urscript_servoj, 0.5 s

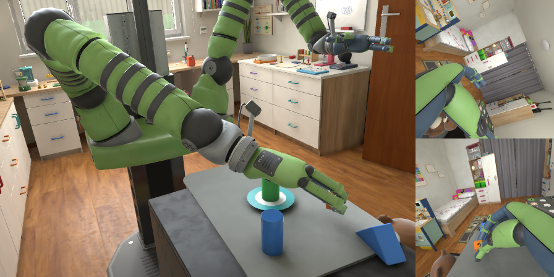R joints 1 55 22 84 -10 -9 18, 815 70 48, 18 71 -68, 98 -5 21, 19, tips 15 25 146, 23 59 144, 6 58 143. L joints 36 -1 -7 134 115 61 -59, 536 414 258, 67 -73 9, -74 -66 14, 118, tips 15 27 141, 23 -110 144, 6 -110 144. Torso joints 444. Camera 1176 -299 364, -86 36 -36, 42 91 -8
servoj([0.0217, 0.9592, 0.3763, 1.4622, -0.1796, -0.1581, 0.3173]) # right
rq_move(215) # right
set_thumb([0.015, 0.025, 0.146]) # right
set_index([0.023, 0.059, 0.144]) # right
set_middle([0.006, 0.058, 0.143]) # right
servoj([0.6283, -0.0120, -0.1183, 2.3439, 1.9991, 1.0614, -1.0282]) # left
rq_move(0) # left
set_thumb([0.015, 0.027, 0.141]) # left
set_index([0.023, -0.110, 0.144]) # left
set_middle([0.006, -0.110, 0.144]) # left
set_torso([0.444])

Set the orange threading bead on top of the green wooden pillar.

servoj([0.0030, 0.9265, 0.3658, 1.4560, -0.1609, -0.1255, 0.3242]) # right
rq_move(247) # right
set_thumb([0.016, 0.033, 0.146]) # right
set_index([0.022, 0.052, 0.142]) # right
set_middle([0.006, 0.055, 0.142]) # right
